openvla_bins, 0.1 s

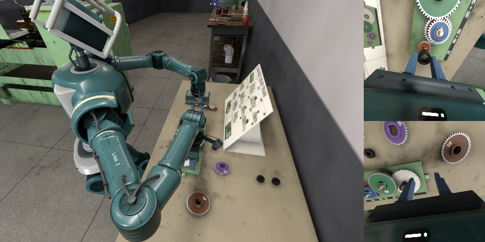R 44 155 695, 3 75 66, -16 66 -74, 50. L 79 -39 919, 3 75 66, -98 -11 17, 32. Base. Camera 687, -3 -75 -66

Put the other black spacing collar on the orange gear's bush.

128 128 128 128 128 128 117 128 134 133 128 128 128 1 128 128 128
